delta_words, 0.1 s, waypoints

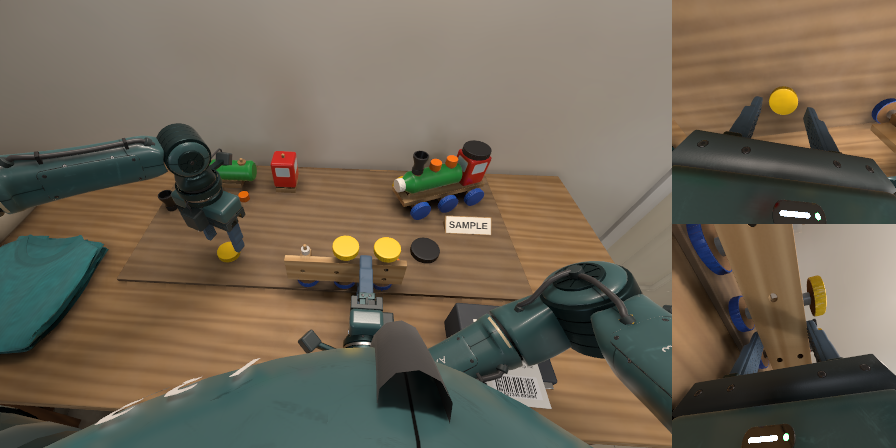R 50 467 293, 6 -1 100, 0 -100 -1, 59. L -220 473 376, 0 100 1, 90 0 -43, 59. Base. Head 10 49. Camera 528, 0 75 66, 100 0 0

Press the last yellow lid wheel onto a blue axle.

R up 1 tipaway 0 close 10 L right 1 down 26 near 1 B500500500 E499500
